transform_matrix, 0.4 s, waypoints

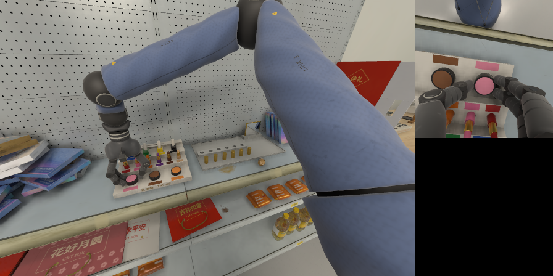R 638 132 46, 0 4 -100, -10 99 4, 40, tips 0 -32 176, 15 30 178, -15 30 178. Base. Head -18 28. Camera 143 -31 450, 84 -27 -47, -31 -95 0
matrix: -0.995 -0.098 -0.004 0.638 -0.098 0.994 0.041 0.132 0.000 0.041 -0.999 0.046; gripper: 0.040; thumb: 0.000 -0.032 0.176; index: 0.015 0.030 0.178; middle: -0.015 0.030 0.178
base: 0.000 0.000 0.000
head: -0.316 0.487

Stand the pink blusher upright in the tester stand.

matrix: -0.995 -0.098 -0.005 0.638 -0.098 0.994 0.042 0.132 0.000 0.042 -0.999 0.059; gripper: 0.065; thumb: 0.000 -0.049 0.176; index: 0.015 0.047 0.178; middle: -0.015 0.047 0.178
